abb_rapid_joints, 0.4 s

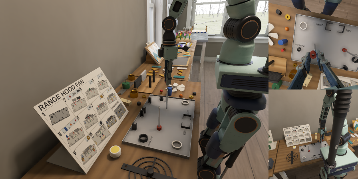R joints -26 16 -16 140 10 24 -25, 329 57 186, 0 -1 -100, -45 89 -1, 20. Torso joints 441. Base. Camera 176 883 535, 35 -83 -44, -93 -37 -5
MoveAbsJ [-26.4,16.4,-16.1,140.3,9.6,24.2,-24.8], vmax, fine, tool0;
g_MoveTo 19.9;
Set_torso [440.5];
Set_base [0.0,0.0,0.0];

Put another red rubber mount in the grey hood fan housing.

MoveAbsJ [-25.0,19.8,-13.6,140.5,12.4,20.7,-26.4], vmax, fine, tool0;
g_MoveTo 15.7;
Set_base [-0.1,0.1,0.0];
